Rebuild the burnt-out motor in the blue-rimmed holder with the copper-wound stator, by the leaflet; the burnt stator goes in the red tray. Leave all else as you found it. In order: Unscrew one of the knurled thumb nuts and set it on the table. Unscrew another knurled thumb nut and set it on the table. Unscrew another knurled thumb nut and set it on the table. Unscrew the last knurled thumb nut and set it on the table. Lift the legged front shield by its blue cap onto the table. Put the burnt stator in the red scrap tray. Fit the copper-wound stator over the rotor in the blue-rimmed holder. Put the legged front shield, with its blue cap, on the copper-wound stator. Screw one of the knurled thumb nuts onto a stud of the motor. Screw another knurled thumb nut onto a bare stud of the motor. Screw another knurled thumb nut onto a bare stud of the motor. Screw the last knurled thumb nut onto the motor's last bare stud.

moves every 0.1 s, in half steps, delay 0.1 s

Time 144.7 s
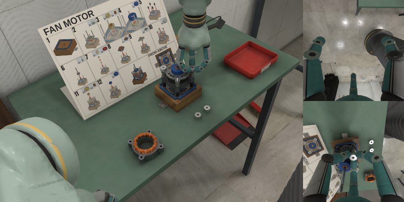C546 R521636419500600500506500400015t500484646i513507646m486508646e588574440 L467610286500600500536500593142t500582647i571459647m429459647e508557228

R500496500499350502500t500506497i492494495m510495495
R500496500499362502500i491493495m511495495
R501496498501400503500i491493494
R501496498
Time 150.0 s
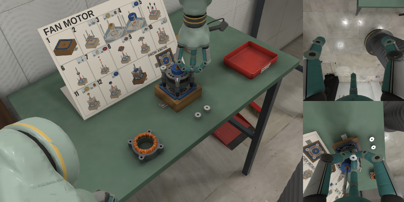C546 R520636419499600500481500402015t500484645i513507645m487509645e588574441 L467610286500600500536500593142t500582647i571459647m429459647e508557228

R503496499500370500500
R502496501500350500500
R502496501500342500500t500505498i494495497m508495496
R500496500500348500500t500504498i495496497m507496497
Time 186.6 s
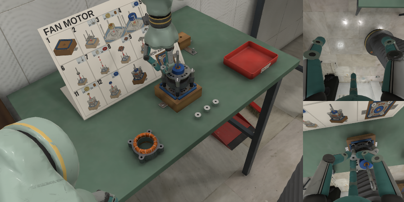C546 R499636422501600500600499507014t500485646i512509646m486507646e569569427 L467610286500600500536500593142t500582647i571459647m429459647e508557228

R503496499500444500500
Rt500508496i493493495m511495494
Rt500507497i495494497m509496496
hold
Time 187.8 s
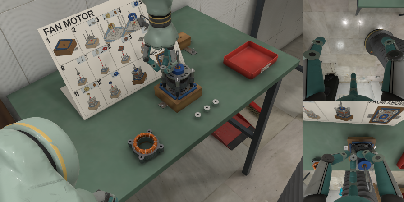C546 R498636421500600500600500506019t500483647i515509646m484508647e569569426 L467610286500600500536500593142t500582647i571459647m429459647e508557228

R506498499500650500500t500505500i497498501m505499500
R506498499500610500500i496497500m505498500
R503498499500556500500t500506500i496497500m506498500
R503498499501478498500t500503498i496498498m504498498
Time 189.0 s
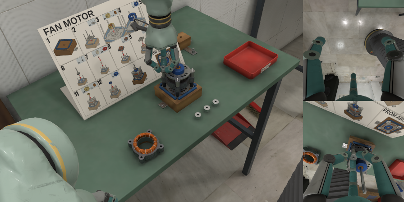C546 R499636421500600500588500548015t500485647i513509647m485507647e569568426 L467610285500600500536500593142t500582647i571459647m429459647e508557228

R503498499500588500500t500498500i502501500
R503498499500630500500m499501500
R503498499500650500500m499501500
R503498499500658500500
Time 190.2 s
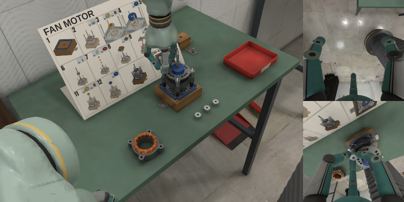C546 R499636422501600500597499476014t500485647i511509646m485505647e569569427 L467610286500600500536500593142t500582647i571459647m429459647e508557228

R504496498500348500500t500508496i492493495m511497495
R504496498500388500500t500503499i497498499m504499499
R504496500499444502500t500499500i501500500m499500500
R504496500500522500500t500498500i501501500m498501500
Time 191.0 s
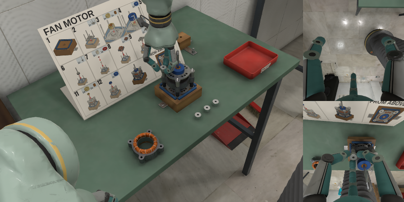C546 R499636421500600500600500507021t500482647i514511647m482507647e569568426 L467610286500600500536500593142t500582647i571459647m429459647e508557228

R504498498500652500500t500506499i496496499m506499499
R503498499500612500500i496495499
R503498499500556500500t500504500i496496500m506499500
R503498499500478500500t500503499i496498498m503499499
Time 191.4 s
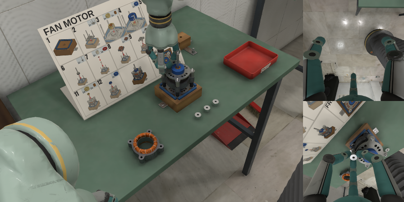C546 R499636421500600500576500435016t500485647i514508648m486508647e569570427 L467610286500600500536500593142t500582647i571459647m429459647e508557228

R503498499500414500500t500506497i491496495m507495496
R503498499500370500500t500510495i487494492m511492493
R503498499500350500500t500508496i491495495m509495495
R504496498500342500500i491495495m510496495
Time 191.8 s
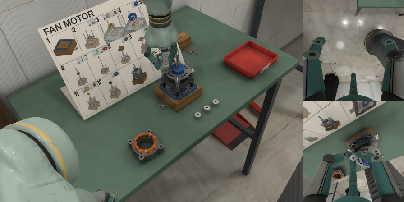C546 R499636422500600500597500475014t500485647i512508646m485506647e569569427 L467610286500600500536500593142t500582647i571459647m429459647e508557228

R504496498500348500500t500506497i493495496m508496496
R504496498500388500500t500502499i498498499m503499499
R504496498500444500500t500499500i501500500m499500500
R504496498500522500500t500498500i502501500m498501500
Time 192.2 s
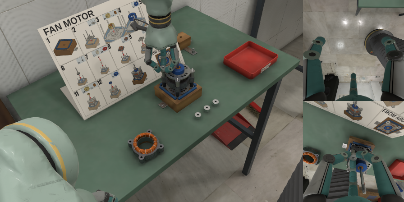C546 R499636421500600500587499550016t500484647i513509647m485506647e569568426 L467610286500600500536500593142t500582647i571459647m429459647e508557228

R504498498500588500500t500498500i502501500m498502500
R503498499500630500500
R504498500500650500500t500499500m499501500
R504498500502656501500
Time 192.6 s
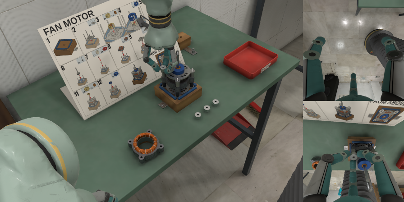C546 R499636421501600500600499507021t500482647i515510647m483508647e569568426 L467610286500600500536500593142t500582647i571459647m429459647e508557228

R503498499502652501500t500506500i496497500m505499500
R503498499500612500500m506499500
R503498499500556500500t500507500i495496500m506498500
R503498499500478500500t500504498i496498498m503498498
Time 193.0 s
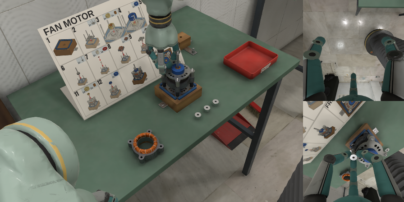C546 R499636421500600500576500435016t500485648i515508648m486509648e569570427 L467610286500600500536500593142t500582647i571459647m429459647e508557228

R503498499500414500500t500507496i490496495m507494495
R503498499500370500500t500511494i486493492m511492493
R503498499499350502500t500512494i486492492m513493493
R504496498499342502500i487491492
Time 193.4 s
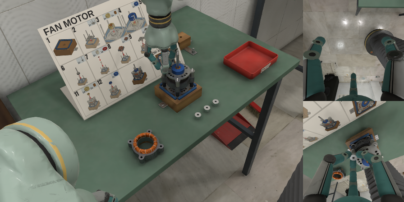C546 R499636422501600500597499475014t500486647i512509647m486507647e569569427 L467610286500600500536500593142t500582647i571459647m429459647e508557228

R504496498500348500500t500508496i491493495m511495495
R504496498500388500500t500503499i497498499m504498499
R504496498500444500500t500499500i501501500m499500500
R504496498500522500500t500498500i502501500m498501500
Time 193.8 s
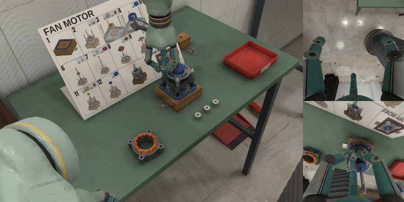C546 R498636422500600500588500548015t500485647i513509647m485507647e569568426 L467610286500600500536500593142t500582647i571459647m429459647e508557228

R504498498500586500500t500497500i503502500m497502500
R503498499500630500500
R504498500500650500500m499501500
R503498502500658500500t500499499i501500499m501500499
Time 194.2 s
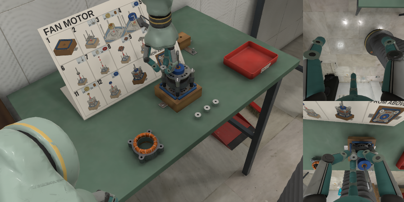C546 R499636421500600500600500507022t500482648i516511647m482509647e569568426 L467610285500600500536500593142t500582647i571459647m429459647e508557228

R503498499500652500500t500507499i495496499m506498499
R503498499500612500500t500507499
R503498499500556500500m505498500
R504498500500478500500t500503498i498498498m502498498
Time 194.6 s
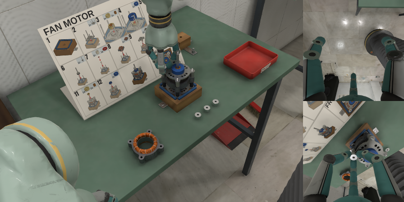C546 R498636421500600500576500435016t500485648i514508647m486509647e569570427 L467610286500600500536500593142t500582647i571459647m429459647e508557228

R504498500500414500500t500506497i492496496m507495496
R503498499500370500500t500510495i488493493m511492493
R503496499500350500500t500511495i488492493m513493493
R503496499500350500500
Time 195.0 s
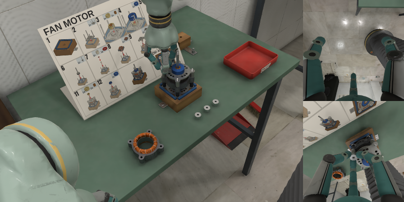C546 R499636421501600500597499475014t500486647i512509646m486507646e569569427 L467610286500600500536500593142t500582647i571459647m429459647e508557228

R503496499499362502500i490491494
R503496499499402502500
R503496499499444502500
R503496499500476500500
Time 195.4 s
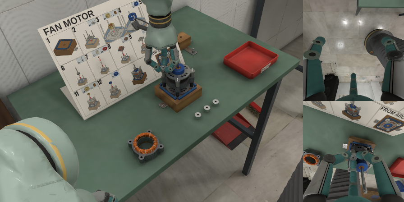C546 R499636421500600500590500543014t500486647i512509646m486507646e569568426 L467610286500600500536500593142t500582647i571459647m429459647e508557228

hold
hold
hold
Rt500508496i493493496m510495495
R503496499500508500500t500503499i498498499m503498499
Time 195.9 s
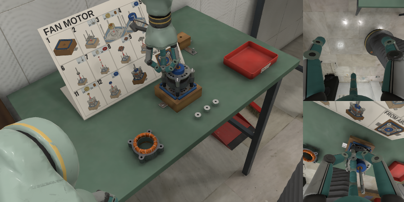C546 R499636421501600500587500548014t500486647i512509646m486507646e569568426 L467610286500600500536500593142t500582647i571459647m429459647e508557228

R503496499502542501500t500499500i501500500m499500500
R503496499502582501500t500498500i502501500m498501500
R504498500500620500500t500497500i502501500
R504498500500642500500
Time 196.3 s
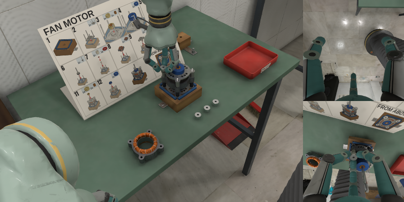C546 R498636421500600500597500524018t500483647i514510647m484508647e569568426 L467610286500600500536500593142t500582647i571459647m429459647e508557228

R504500500500654500500
R504498498500650500500t500506499i497496500m504499500
R504498498500612500500m505498500
R503498499500556500500t500506500i496496500m505498500
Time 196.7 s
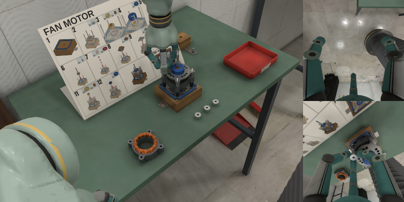C546 R499636421500600500581500441016t500484647i514508647m486508647e569569427 L467610286500600500536500593142t500582647i571459647m429459647e508557228

R503498499500478500500t500503498i496498498m503498498
R504498500500412500500t500507496i491496495m507495495
R504498500500370500500t500510494i487493492m511492493
R503498499500350500500m513494493
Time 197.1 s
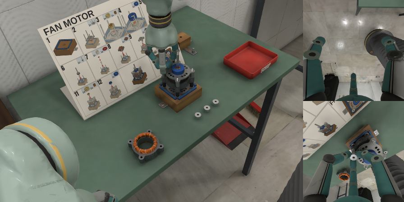C546 R499636421500600500590500457015t500485647i512509647m485507647e569569427 L467610286500600500536500593142t500582647i571459647m429459647e508557228

R503496499500344500500t500510495i489492493
R504496498500348500500t500507497i492493495m510497495
R503496499499388502500t500502499i497498499m503499499
R504496500499444502500t500499500i501500500m499500500
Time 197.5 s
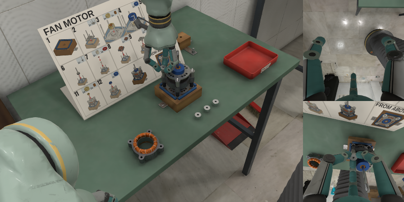C546 R499636421501600500593499537014t500485647i512509646m485506646e569568426 L467610286500600500536500593142t500582647i571459647m429459647e508557228

R504496500500522500500t500498500i502501500m498501500
R503498499500586500500t500498500m498501500
R503498499500630500500
R503498499500650500500i501501500m500501500
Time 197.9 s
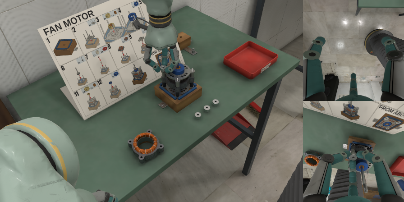C546 R499636421500600500596500527019t500483647i514510647m483507647e569568426 L467610286500600500536500593142t500582647i571459647m429459647e508557228

R503498499500658500500
R504498498500652500500t500505500i497496500m505500500
R504498498500612500500m505499500
R504498500500556500500t500503500i496496500m505498500
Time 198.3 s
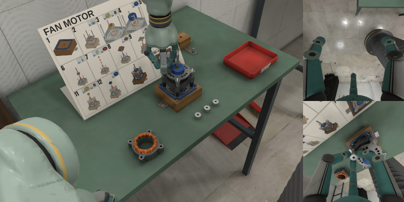C546 R499636421500600500581500441016t500484648i514508647m486508647e569569427 L467610286500600500536500593142t500582647i571459647m429459647e508557228

R503498499500478500500t500503498i497499498m502499498
R503498499500412500500t500507496i492497495m506496496
R503498499500370500500t500511495i488494493m511493493
R504496498500350500500
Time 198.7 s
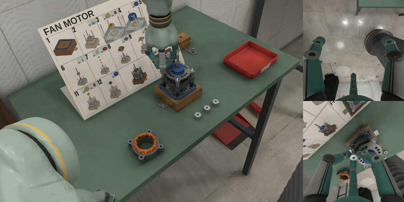C546 R498636422500600500594500466014t500485647i512508646m486507646e569569427 L467610286500600500536500593142t500582647i571459647m429459647e508557228

R504496498500344500500t500510495i489492494m513494494
R504496498500348500500t500508496i491494495m510496495
R506496499500388500500t500503499i497498499m503499499
R504496500500444500500t500499500i501500500m499501500
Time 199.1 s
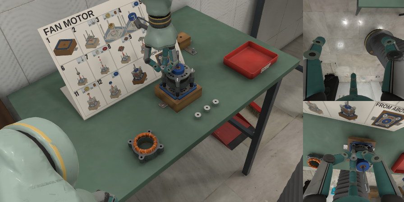C546 R498636421501600500590499544015t500485647i512509646m485506646e569567426 L467610286500600500536500593142t500582647i571459647m429459647e508557228

R504496500500522500500t500498500i502501500m498502500
R503498499500586500500t500498500i502501500m498502500
R503498499502630501500
R503498499502650501500m501500500
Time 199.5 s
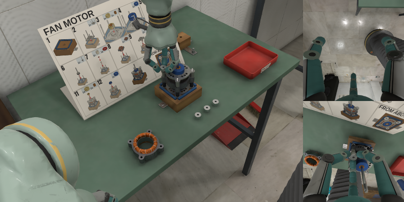C546 R499636421501600500596499527020t500482647i514510647m483508646e569568426 L467610285500600500536500593142t500582647i571459647m429459647e508557228

R503498499502658501500m501500500
R503498499500652500500t500506499i497497500m504499500
R503498499500612500500i496496500m505499500
R504498500500556500500t500502500i498498500
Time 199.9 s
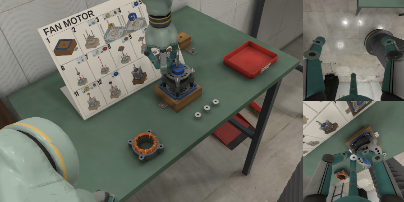C546 R498636421501600500581500441016t500485647i514508647m486508647e569569427 L467610286500600500536500593142t500582647i571459647m429459647e508557228

R504498498500478500500t500503499i496498498m503498499
R504498498500412500500t500507497i491496495m507495496
R503498499500370500500t500510495i488495493m511493493
R503498499499350502500t500508496i491496495m509495495
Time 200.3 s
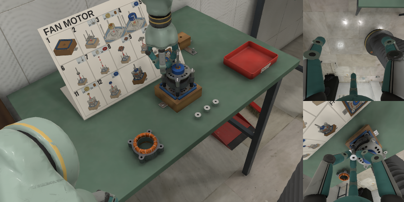C546 R499636422501600500594500466014t500485647i513508646m486507647e569569426 L467610286500600500536500593142t500582647i571459647m429459647e508557228

R504496498499342502500t500509495i491495495m510495494
R504496498500348500500t500507497i493496497m509496496
R504496498500388500500t500502499i497499499m503499499
R506496499500444500500t500499500i501500500m499500500
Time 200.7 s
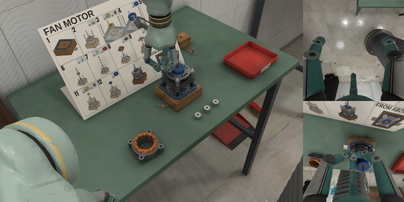C546 R498636421500600500593500537014t500485647i513508646m486507646e569568426 L467610286500600500536500593142t500582647i571459647m429459647e508557228

R504496500500522500500t500498500i502501500m498501500
R504498500500588500500t500498500i502501500m498502500
R503498499500630500500
R503498499500650500500m499500500
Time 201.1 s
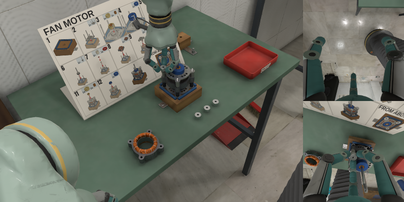C546 R499636421500600500599500517020t500482647i515509647m483509647e569568426 L467610286500600500536500593142t500582647i571459647m429459647e508557228

R503498499500658500500t500499500m501500500
R503498499500652500500t500505500i496497500m504498500
R503498499500612500500t500506500m505498500
R503498499500556500500t500506500i498498500m505498500
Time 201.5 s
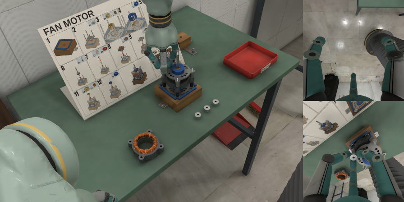C546 R499636421500600500581500441016t500485648i515508647m485508647e569569427 L467610286500600500536500593142t500582647i571459647m429459647e508557228

R503498499500478500500t500503498i495498498m504498498
R503498499500412500500t500507496i490496495m508494495
R503498499500368500500t500510494i486493492m512492492
R503498499500350500500t500511494
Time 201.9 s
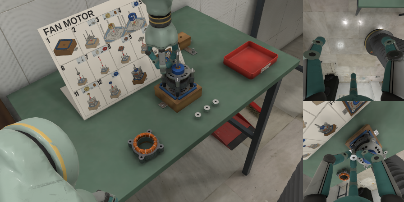C546 R499636422501600500590499457015t500485647i513509647m486507647e569569427 L467610286500600500536500593142t500582647i571459647m429459647e508557228

R504496498500344500500t500510495m513494493
R504496498499348502500t500507497i491494495m510495495
R504496498499388502500t500503499i497498499m504498499
R506496499500444500500t500499500i501500500m499500500
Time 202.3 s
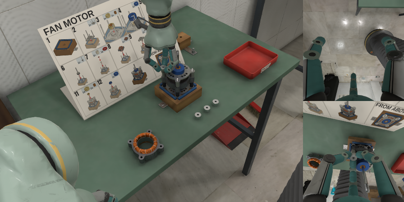C546 R498636421500600500593500537014t500486647i513509646m486507647e569568426 L467610286500600500536500593142t500582647i571459647m429459647e508557228

R506496499500522500500t500498500i502501500m498501500
R503498499500588500500t500498500i502501500m498502500
R503498499500630500500
R503498499500650500500m500501500
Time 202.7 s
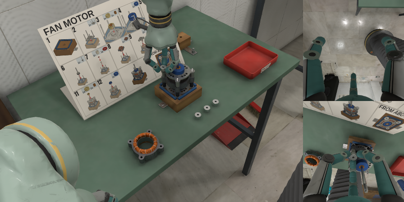C546 R499636421500600500596500527020t500483647i515510647m483508647e569567426 L467610286500600500536500593142t500582647i571459647m429459647e508557228

R503498499502656501500t500499500
R503498499502652501500t500506500i496497500m505498500
R503498499500612500500i495496500
R504498500500556500500t500507499m506498499
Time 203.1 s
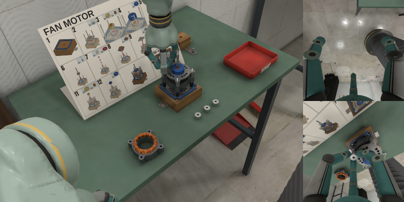C546 R499636421500600500585500447017t500485648i514509647m485508647e569569427 L467610286500600500536500593142t500582647i571459647m429459647e508557228

R504498500500478500500t500504497i495498497m504497497
R504498500500414500500t500508495i490495494m508494495
R503498499500370500500t500511494i486493492m513492493
R503496499500350500500i488491492m514493492
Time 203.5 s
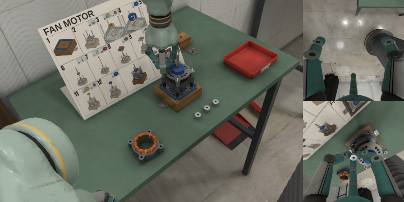C546 R499636421500600500594500466014t500486647i512509647m485507647e569569427 L467610286500600500536500593142t500582647i571459647m429459647e508557228

R503496499500350500500t500511495i489491493
R503496499500362500500
R503496499500402500500m514494493
R503496499500444500500
